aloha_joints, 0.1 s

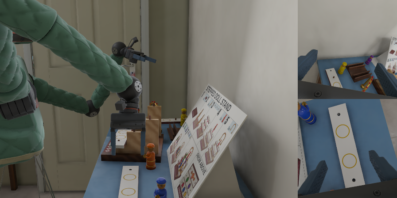R joints 13 132 -30 135 -85 74 143, 395 -628 102, -18 -41 -89, -92 40 0, 80. L joints 57 25 -25 120 -117 71 19, 750 27 324, 56 -79 -26, -78 -60 15, 110. Torso joints 452. Camera 119 -1446 468, 38 90 -22, 92 -39 -1
[0.987, 0.440, -0.435, 2.102, -2.045, 1.247, 0.331, 1.00, 0.219, 2.308, -0.520, 2.354, -1.476, 1.294, 2.491, 0.73, 0.452]

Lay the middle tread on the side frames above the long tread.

[0.988, 0.440, -0.435, 2.104, -2.046, 1.247, 0.331, 1.00, 0.135, 2.294, -0.542, 2.362, -1.611, 1.291, 2.559, 0.73, 0.452]
